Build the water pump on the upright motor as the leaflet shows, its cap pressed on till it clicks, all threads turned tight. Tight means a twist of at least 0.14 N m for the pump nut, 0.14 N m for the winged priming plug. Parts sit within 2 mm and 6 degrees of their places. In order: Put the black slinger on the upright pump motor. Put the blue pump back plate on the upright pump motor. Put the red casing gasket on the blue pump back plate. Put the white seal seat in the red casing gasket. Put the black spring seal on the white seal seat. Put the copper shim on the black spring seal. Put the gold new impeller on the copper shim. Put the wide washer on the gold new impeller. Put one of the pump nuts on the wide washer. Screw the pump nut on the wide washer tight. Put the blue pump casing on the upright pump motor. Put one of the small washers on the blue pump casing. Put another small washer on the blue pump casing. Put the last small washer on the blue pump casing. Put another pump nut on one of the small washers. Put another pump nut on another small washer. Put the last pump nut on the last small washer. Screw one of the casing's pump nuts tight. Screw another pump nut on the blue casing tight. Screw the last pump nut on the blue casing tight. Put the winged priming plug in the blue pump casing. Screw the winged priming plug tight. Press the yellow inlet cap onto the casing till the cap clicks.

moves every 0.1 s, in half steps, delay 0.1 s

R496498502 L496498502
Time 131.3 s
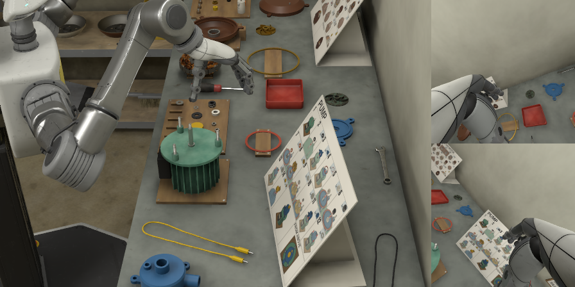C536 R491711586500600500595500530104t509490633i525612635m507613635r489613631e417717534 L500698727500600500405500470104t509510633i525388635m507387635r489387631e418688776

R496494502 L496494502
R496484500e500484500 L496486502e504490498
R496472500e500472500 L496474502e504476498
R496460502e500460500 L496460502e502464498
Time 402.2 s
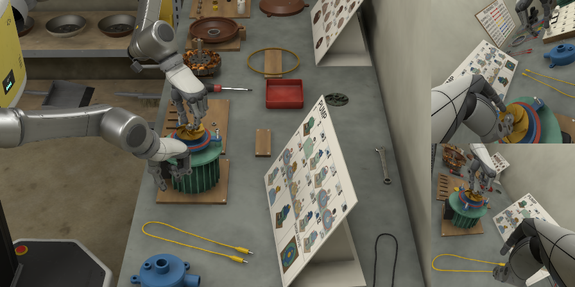C536 R462757564500600500575500566013t515530634i516571635m507547581r489543572e371675507 L470764634503600498427504568014t515471634i516429636m507453579r489457571e439686737

hold
Rt499496501i500506502m500500504
Rt497484502i502519503m499504522 Lt500499500
Rt495471501i505530501m498528545
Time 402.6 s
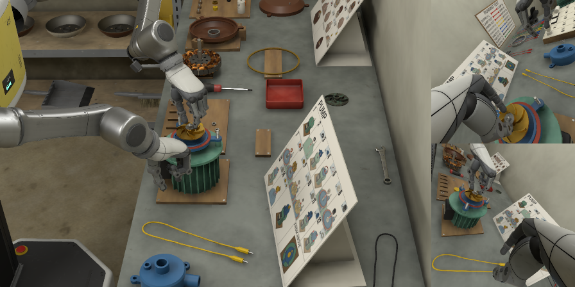C536 R462757564500600500575500566022t514524635i516579637m507546588r489543572e371675507 L470764634503600498427504568010t515468634i517431636m507453580r489457571e439686737

Rt495468498i505529498m497550547
Rt496476497i507522497m501560530
Rt498487497i505512498m502536508
Rm502519500
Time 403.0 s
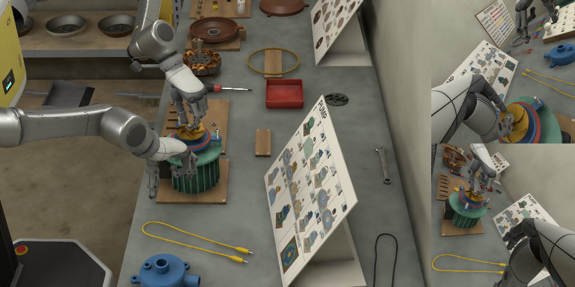C536 R461757564500600500575500566101t509492633i524612635m506606636r489543572e371675507 L470764634503600498427504568010t515468634i517431636m507453580r489457571e439686737

hold
hold
Re502520496
Re498534490
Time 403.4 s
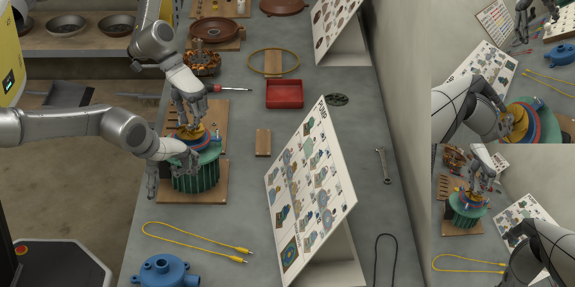C536 R462757565500600500575500566104t509490633i525612635m506612635r489543572e371676507 L470764634503600498427504568010t515468634i517431636m507453580r489457571e439686737

Re498542488
Re500540490
Re502540492
Re502542492
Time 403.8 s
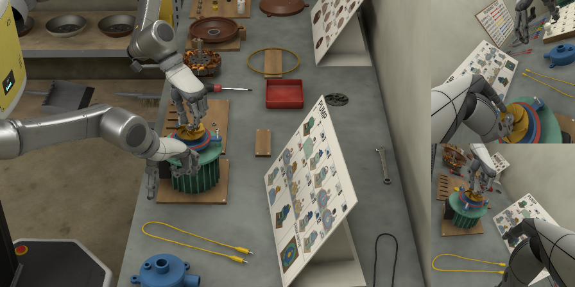C536 R461757564500600500575500566104t509490633i525612635m506612635r489543572e369684504 L470764634503600498427504568010t515468634i517431636m507453580r489457571e439686737

Re502546492
Re500548492
Re502548494
Re504550496
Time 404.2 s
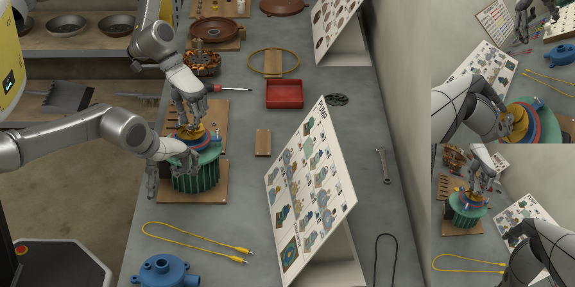C536 R461757564500600500575500566104t509490633i525612635m506612635r489543572e368693502 L470764634503600498427504568010t515468634i517431636m507453580r489457571e439686737

Re506554498
Re504558498
Re506564498
Re506568502 Le502502498
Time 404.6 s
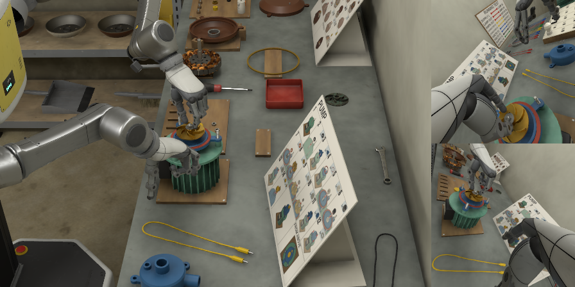C536 R461757564500600500575500566104t509490633i525612635m506612635r489543572e368704501 L470764634503600498427504568010t515468634i517431636m507453580r489457571e439686737

hold
hold
hold
hold
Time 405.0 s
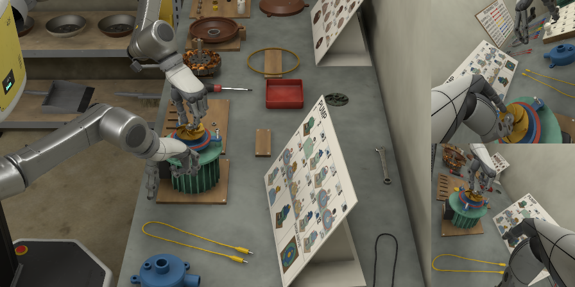C536 R461757564500600500575500566104t509490633i525612635m506612635r489543572e368709501 L470764634503600498427504568010t515468634i517431636m507453580r489457571e439686737

hold
R496506496500514500500t501505501i500498500m501497500 L498484504
R494514490500530500500t501509501i500495500m501493500 L498470512
R492520486500542500500t502511501i501493500m500490500 L497470540
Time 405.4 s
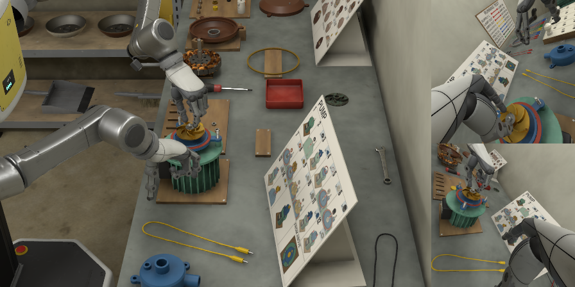C536 R461759563500600500582500558097t509495634i525606637m507609635r489543572e366710501 L470761635503600498427504568010t515468634i517431636m507453580r489457571e438684738

R492522484500550498500t502511500i501494499m500490500 L497480572500502502500e473474558
R492524484498554498500t502510500m500490500 L500490596500504502500e463476575
R492526482498556500500t502510500i500495499m500490500 L502494606500504502500
R494528480500556500500t502510500i500493499m500489500 L502494610502504502500
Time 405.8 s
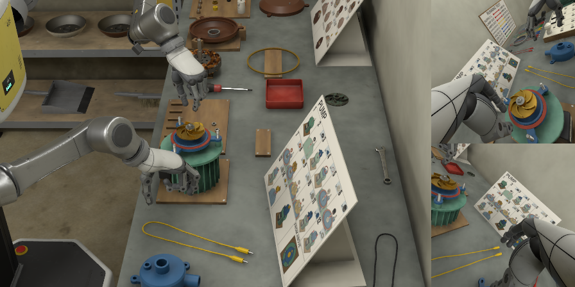C536 R460765559500600500598500518070t512510634i526598636m507594635r489543572e363714500 L470759655502600498428503570010t515468634i517431636m507453580r489457571e431680754

R494528480500554500500t502510500i500491500m500489500 L502496610502504502500
R492528478498554500500t502510500i500490500m500489500 L500496608502504502500e443476573
R492528480498554500500t500502500i500489500m500495500 L500498610502504502500e441474565
R492528480498556500500t500502500i500490500m500495500 L500496610502506502500e439472559
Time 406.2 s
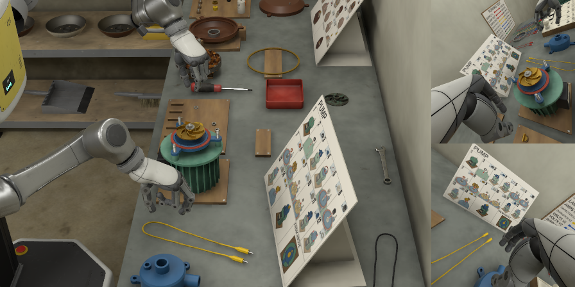C536 R459770554500600501599500483050t513519634i526587635m507583635r489543572e363722502 L470758675502600499430502572010t515468634i517431636m507453580r489457571e418676770

R492528482498556500500t500502500i500495500 L500496608e439472553
R492526482498554500500t500502500i500499500m500498500 L502494606502504502500
R492528480498554500500t501513498i499495499m500494499r500500498 L502496600502504502500
R494528478498554502500t500501500i500499500m500500501r501500500 L499496576
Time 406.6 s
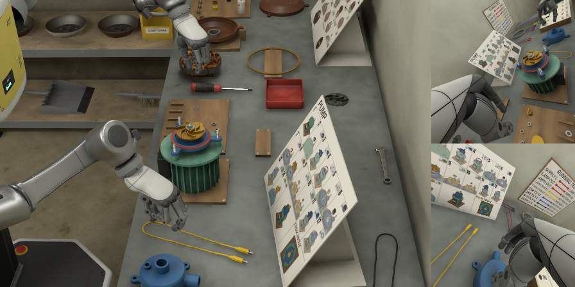C536 R457776550501600501584500446042t514522634i525581635m507580635r489543571e367732505 L471757697501600499433501574010t515468634i517431636m507453580r489457571e405670781

R494528478498556502500m500501500 L499498550
R494526480498556502500r500500501 L498498524
R492528480498554502500m500501500
R492528480498554502500e530536528
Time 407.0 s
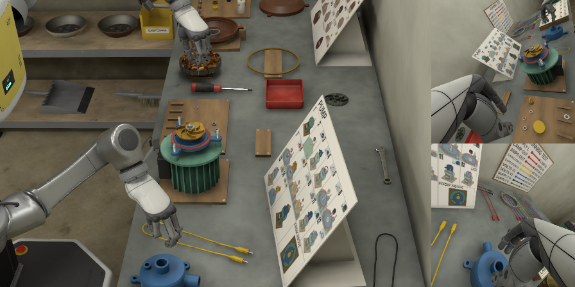C536 R456783545500600501552500415043t514521634i526581635m507581635r489543571e372741510 L471757704500600499433501574010t515468634i517431636m507453580r489457571e401669784

R492528480498556500500e534516521
R492528480498556500500e538494513
R494526480498554502500e536486509 L498500500500502500500
R494520482500546502500e532484509
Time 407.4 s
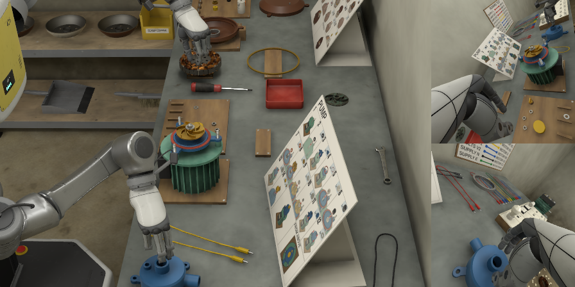C536 R455789541501600500519500402043t514521634i526581635m507581635r489543571e379741513 L471757704500600500433500575010t515468634i517431636m507453580r489457571e401669783

R494516486500536502500e526480506 L498498500
R496508492498520500500e520484504
R498502496500508500500
R498498500
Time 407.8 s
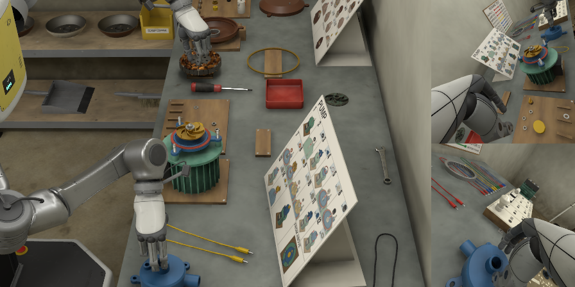C536 R455791539500600500502500400043t514521634i526581635m507581635r489543571e382738513 L471757704500600500434500575010t515468634i517431636m507453580r489457571e401669783

hold
hold
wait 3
L498500498
hold
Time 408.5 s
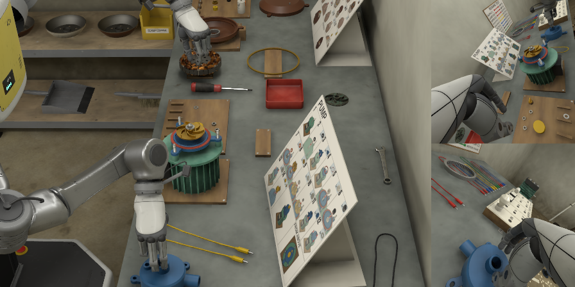C536 R455791539500600500502500400043t514521634i526581635m507581635r489543571e382738513 L471757704500600500434500575010t515468634i517431636m507453580r489457571e401669783

L498498500
hold
R498508500e506496502
R500524500e508492502
R502532500e512488502
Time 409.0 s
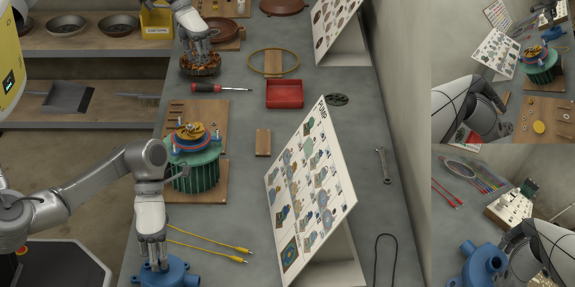C536 R455792539500600500502500400043t514521634i526581635m507581635r489543571e382737513 L471757704500600500434500575010t515468634i517431636m507453580r489457571e401669783

R500532500e512484500
R498522498e510486500
hold
hold
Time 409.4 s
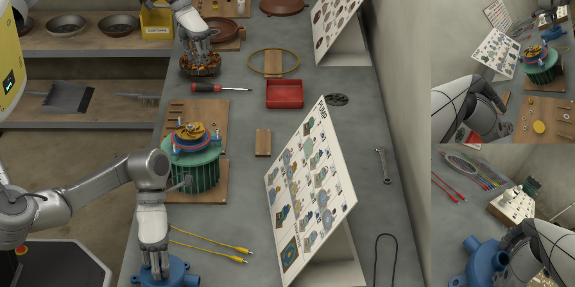C536 R455799539500600500502500400043t514521634i526581635m507581635r489543571e384735513 L471757704500600500434500575010t515468634i517431636m507453580r489457571e401669783

hold
Rt501504500i500497500m500496500
Rt501505500i500495500m500495500
Rt501505500i500495500m500495500
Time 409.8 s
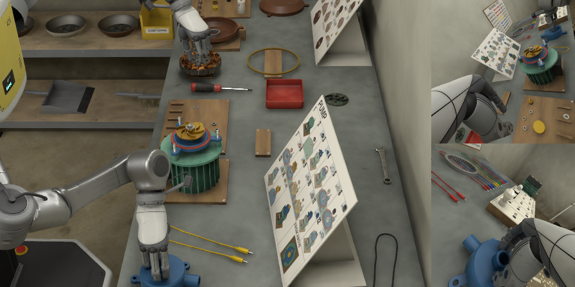C536 R455798539500600500502500400036t514525634i526577635m507577635r489543571e383735513 L471757704500600500434500575010t515468634i517431636m507453580r489457571e401669783

Rt501504500i500495500m500495500
Rt501504500i500495500m500495500
Ri500495500m500495500
Rt500499500i500495500m500499500
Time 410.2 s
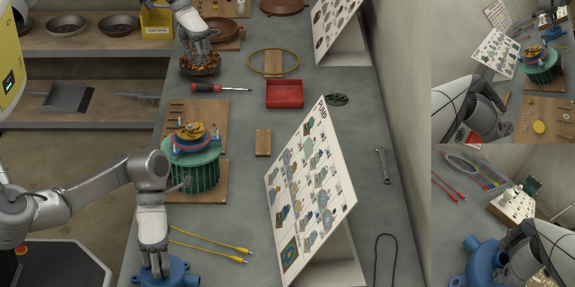C536 R455798539500600500502500400029t515527634i526572636m507573636r489543571e383735513 L471757704500600500434500575010t515468634i517431636m507453580r489457571e401669783

Rt500501500i500499500m500499500
R498500502t501516496i499493498m500492497r500500498
Rt503530490i498487496m499486494r500500497
Rt503529490i498487496m499486494r500500497
Rt503528490i498486495m499485494r500500497
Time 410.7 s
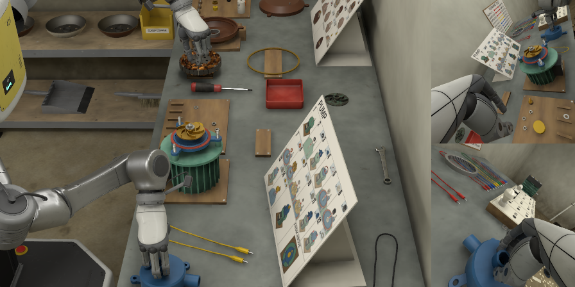C536 R455799539500600500502500400025t515530634i526570635m506571635r489543569e383735513 L471757704500600500434500575010t515468634i517431636m507453580r489457571e401669783

Rt503528490r500500497
Rt502527491r500500497
Rt502528491r500500497
Rt502528491r500501497
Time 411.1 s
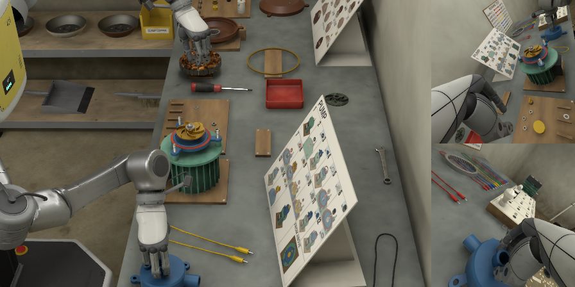C536 R455799539500600500502500400025t515530634i526570635m506571635r489543565e383735513 L471757704500600500434500575010t515468634i517431636m507453580r489457571e401669783

Rt502528491r500501497
R498498500t502528491r500501497
R498496500t502528491r500501498
Rt502528490
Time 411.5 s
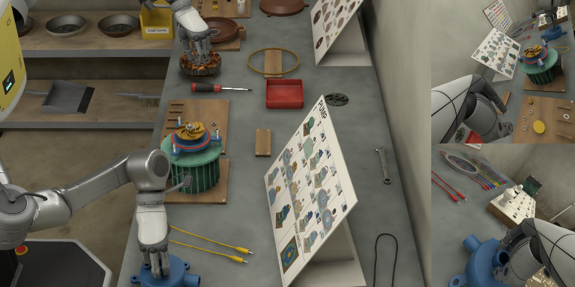C536 R455798539500600500502500400025t515530634i526570635m506571635r489546561e383735513 L471757704500600500434500575010t515468634i517431636m507453580r489457571e401669783

R498494500t502528490r500502499
R498492500t502528490
R498490500t502530489i497485495m500485494
R498490500498500500500t503534487i497483495m500483493
R498488500t504537485i497481494m499481492
Rt504539483i497480493m499480491
R498486500t504539483
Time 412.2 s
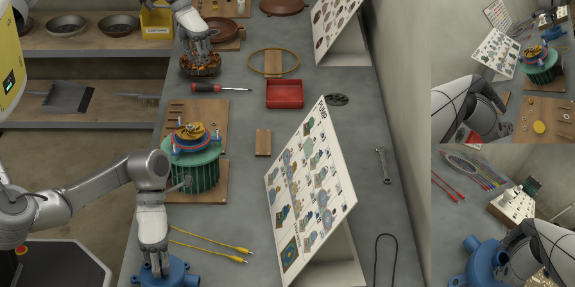C536 R455798539500600500502500400024t515530634i526570636m507571636r489547560e383735513 L471757704500600500434500575010t515468634i517431636m507453580r489457571e401669783

R498484502t504539483
R498482502t504539483
R498480502t504539483
R498476502t504539483
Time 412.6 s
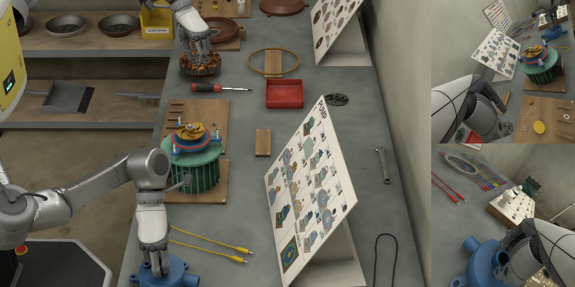C536 R455797539500600500502500400024t515530634i526570636m507571636r489547560e383734512 L471757704500600500434500575010t515468634i517431636m507453580r489457571e401669783

R498476502t504539483
R498468502t504539483e508480498
R498472502t504539483e510476498
Rt504539483e508486500
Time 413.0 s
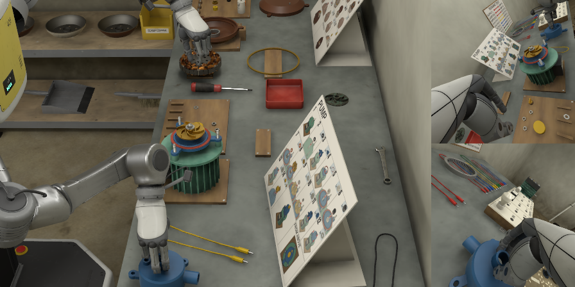C536 R455793539500600500502500400024t515530634i526570636m507571636r489547560e384731512 L471757704500600500434500575010t515468634i517431636m507453580r489457571e401669783

Rt504539483
Rt504539483
Rt504539483
R498488506500494500500t504539483
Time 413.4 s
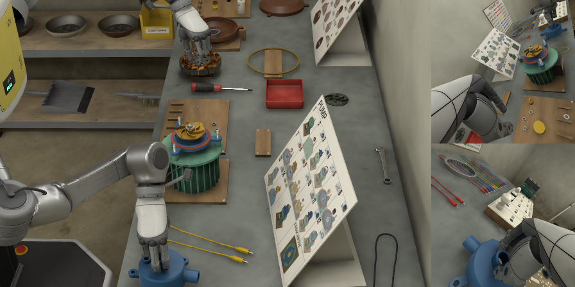C536 R455793539500600500503500400024t515530634i526570636m507571636r489547560e384731512 L471757704500600500434500575010t515468634i517431636m507453580r489457571e401669783

R498488510500486498500t504539483
R500486516500476498500t504539483
R500486520500468500500t504539483
R502484524500462500500t504539483
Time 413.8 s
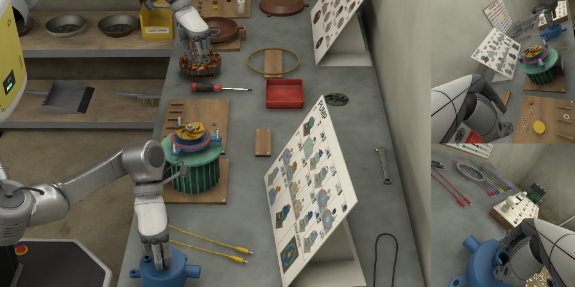C536 R456793542500600500522500402024t515530634i526570636m507571636r489547560e383729511 L471757704500600500434500575010t515468634i517431636m507453580r489457571e401669783

R502484526500462498500t504539483e492486492
R500486526500460498500t504539483e494484494
R500486526500460498500t504539483e492482492
R500486524500462498500t504539483e490486492
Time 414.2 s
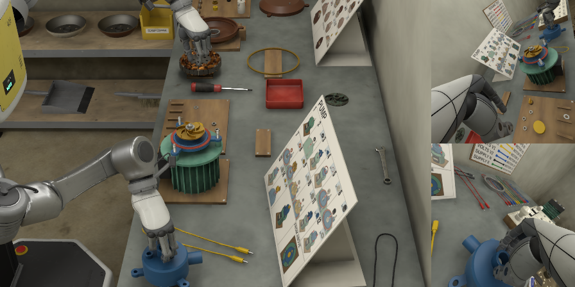C536 R457792547500600499549499413024t515530634i526570636m507571635r489547560e381726509 L471757704500600500434500575010t515468634i517431636m507453580r489457571e401669783

R500486524500462500500t504539483e490486492
R502484524500462500500t504539483e490486492
R502484526502460498500t504539483e488486492
R500486526502460498500t504539483e488484492
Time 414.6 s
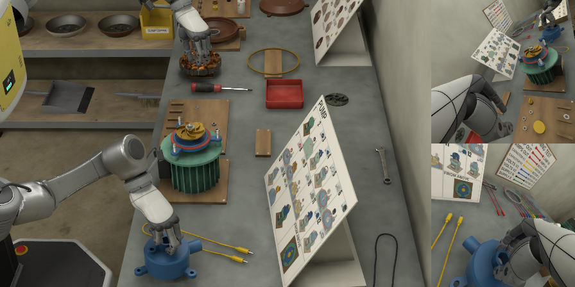C536 R457791552500600500572500430024t515530634i526570636m507571636r489547560e378724507 L471757704500600500434500575010t515468634i517431636m507453580r489457571e401669783

R500486524502462498500t504539483e488484492
R502484524502462498500t504539483e492482494
R502486524500460500500t504539483e492484494
R502484524500460498500t504539483e490486494
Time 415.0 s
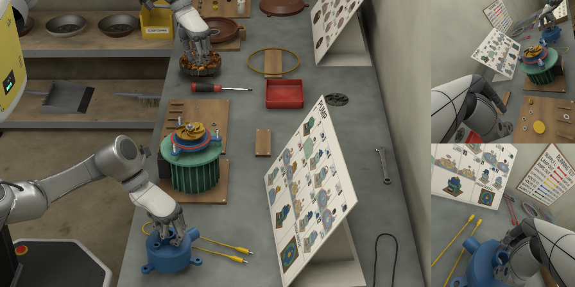C536 R458790556500600500587500450024t515530634i526570636m507571636r489547560e375721505 L471757704500600500434500575010t515468634i517431636m507453580r489457571e401669783

R500486526502462498500t504539483e490486494
R500486524502462500500t504539483e496480496
R502486524502460500500t504539483e496480496
R502484524502460498500t504539483e498480498
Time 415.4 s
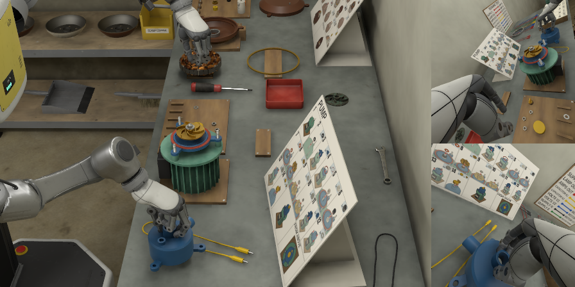C536 R459790562500600500598500481024t515530634i526570636m507571636r489547560e373718504 L471757704500600500434500575010t515468634i517431636m507453580r489457571e401669783

R502484524502462498500t504539483e498484498
R502484524502462500500t504539483e502486500
R502486526502462500500t504539483e504486500
R500486526502462500500t504539483e508484502
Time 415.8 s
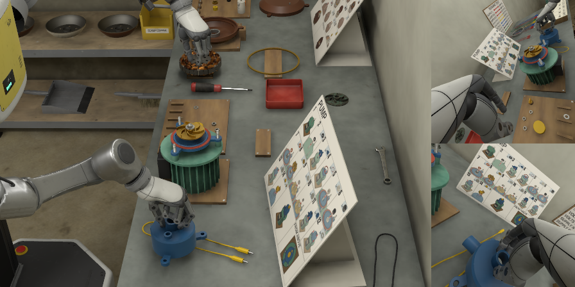C536 R460789567500600501600500509024t515530634i526570636m507571636r489547560e373715503 L471757704500600500434500575010t515468634i517431636m507453580r489457571e401669783

R502484524502462498500t504539483e512480504
R502484524502460498500t504539483e514476504
R502486524500460500500t504539483e518480506
R500486524500462500500t504539483e518480506
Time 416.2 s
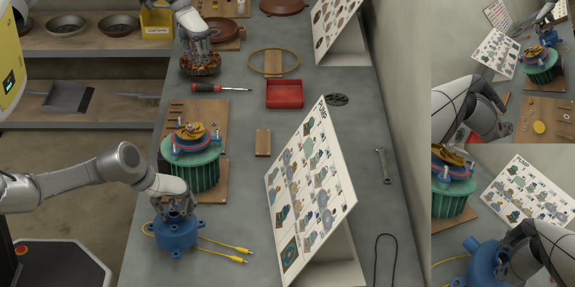C536 R461788572500600501593500537024t515530634i526570636m507571636r489547560e375711504 L471757704500600500434500575010t515468634i517431636m507453580r489457571e401669783

R502484526502462500500t504539483e522478508
R502484526502462500500t504539483e528470510
R502484526502462500500t504539483e530464512
R500484522502466500500t504539483
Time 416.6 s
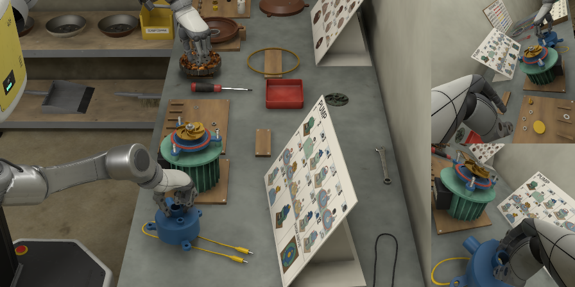C536 R462788576499600501581500559024t515530634i526570636m507571636r489547560e379706506 L471757704500600500434500575010t515468634i517431636m507453580r489457571e401669783

R500486518500472500500t504539483
R500486512500480500500t504539483
R498488508t504539483
Rt504539483
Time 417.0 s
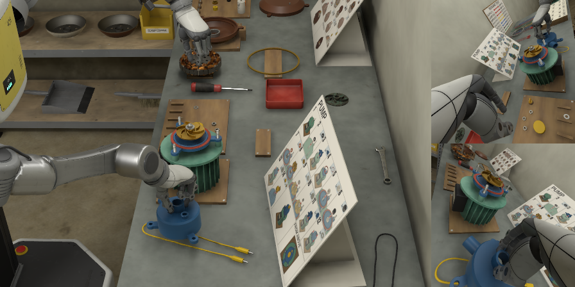C536 R462787579499600502571500570024t515530634i526570636m507571636r489547560e383703507 L471757704500600500434500575010t515468634i517431636m507453580r489457571e401669783

Rt504539483
Rt504539483
Rt504539483
R498486502t504539483
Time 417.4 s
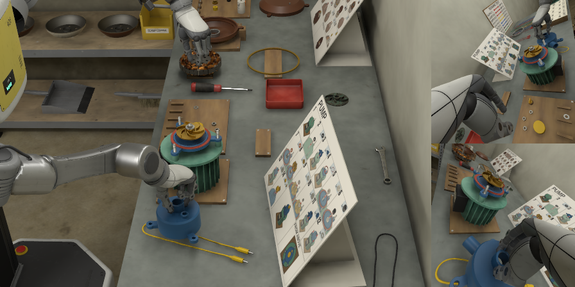C536 R462787579499600502571500570024t515530634i526570636m507571636r489547560e383703507 L471757704500600500434500575010t515468634i517431636m507453580r489457571e401669783

R498472504500494500500t504539483
R498452506500486500500t504539483
R500428508500478500500t504539483
R500412510500472500500t504539483
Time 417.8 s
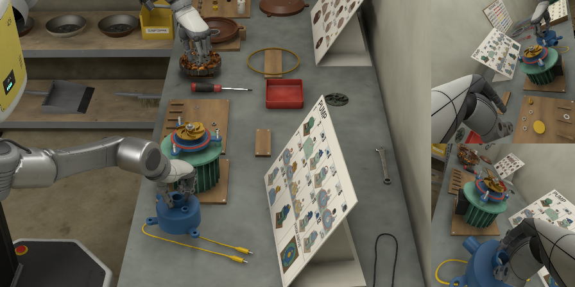C536 R463778579499600501563500578024t515530634i526570636m507571636r489547560e383697508 L471757704500600500434500575010t515468634i517431636m507453580r489457571e401669783

R500402514500470500500t504539483
R498402514500470500500t504539483
R500402512500468500500t504539483
R500402512500468502500t504539483e520472516
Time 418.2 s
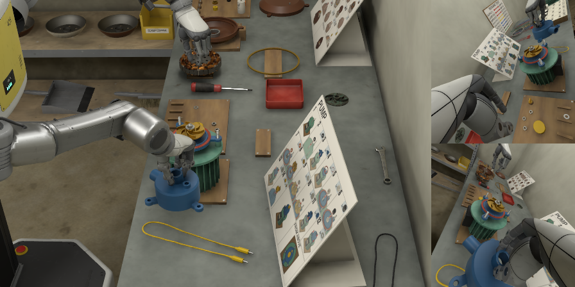C536 R463760582499600501544499590024t515530634i526570636m507571635r489547560e384689509 L471757704500600500434500575010t515468634i517431636m507453580r489457571e401669783

R500404518500468502500t504539483e528476520
R502408528500466500500t504539483e532480521
R503424548500466500500t504539483e551488531
R505444568500470502500t504539483e563496539
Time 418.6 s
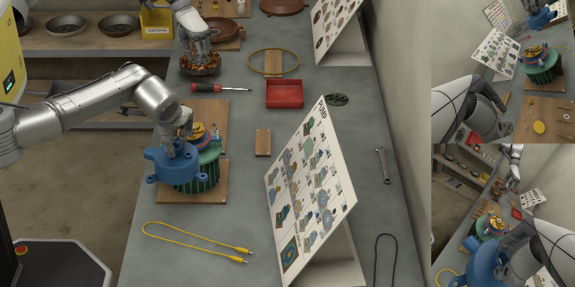C536 R464744589499600501521499598024t515530634i526570636m507571635r489547560e389684513 L471757704500600500434500575010t515468634i517431636m507453580r489457571e401669783

R507468582500474502500t504539483e569502545
R507484586500478500500t504539483e567504547
R505494586500480500500t504539483e565506549
R505496586500482500500t504539483e565510553
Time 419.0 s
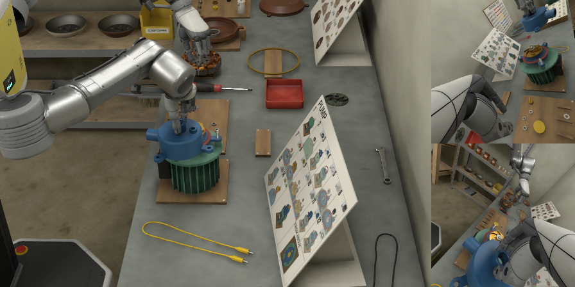C536 R466743605498600500507500600024t515530634i526570636m507571635r489547560e402685522 L471757704500600500434500575010t515468634i517431636m507453580r489457571e401669783

R505496586500482500500t504539483e565514557
R505494588502482500500t504539483e561512559
R505494586502482500500t504539483e559510563
R503496582500482498500t504539483m499481491e555510565
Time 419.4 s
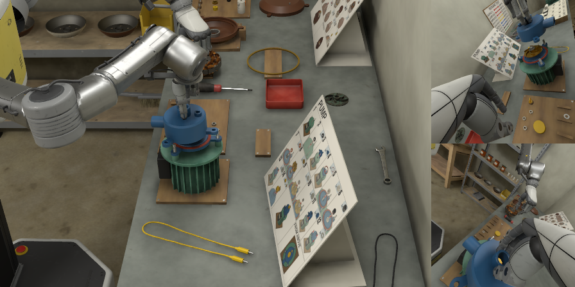C536 R468744623497600500493500600024t515530634i526570636m507571636r489547560e415687534 L471757704500600500434500575010t515468634i517431636m507453580r489457571e401669783

R503496568500484498500t504539483e545510557
R501494548502488500500t504539483e533510543
R498490524t504539483e516502524
Rt504539483i496480492e506500510
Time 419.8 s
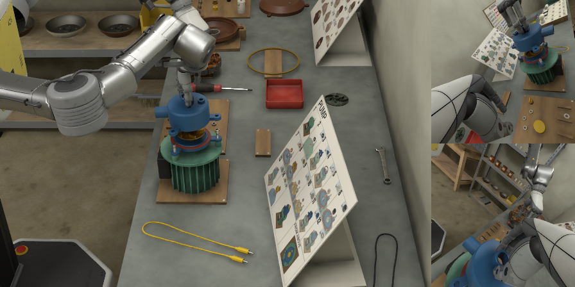C536 R469745634497600500484499599024t515530634i526570636m508571635r489547560e421689542 L471757704500600500434500575010t515468634i517431636m507453580r489457571e401669783

Rt504539483
Rt504539483
Rt504539483
Rt504539483
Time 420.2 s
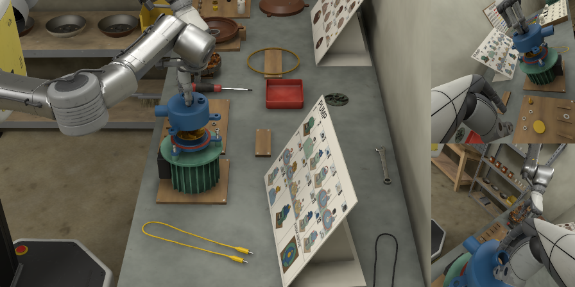C536 R469745634497600500484499599025t515530634i525570635m508571635r489547560e421688542 L471757704500600500434500575010t515468634i517431636m507453580r489457571e401669783

Rt504539483
R496490496t504539483
Rt504539483
Rt504539483
